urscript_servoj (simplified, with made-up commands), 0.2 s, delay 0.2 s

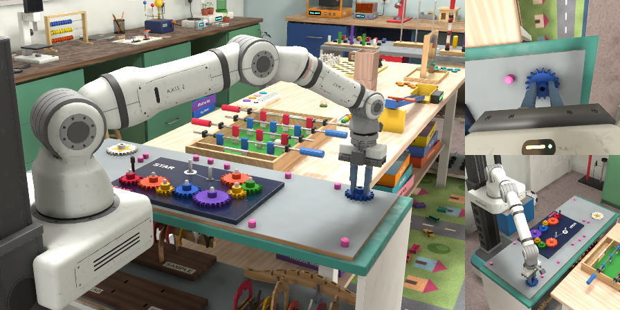R joints 29 74 45 0 61 -29, 707 -358 36, 0 0 -100, 0 -100 0, 24. Torso joints 535. Base. Camera -703 -770 637, 82 46 -34, 49 -87 0
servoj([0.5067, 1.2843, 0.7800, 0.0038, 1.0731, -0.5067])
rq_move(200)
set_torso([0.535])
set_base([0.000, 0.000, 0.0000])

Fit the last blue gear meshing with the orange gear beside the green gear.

servoj([0.5052, 1.2700, 0.7881, 0.0037, 1.0787, -0.5052])
rq_move(255)
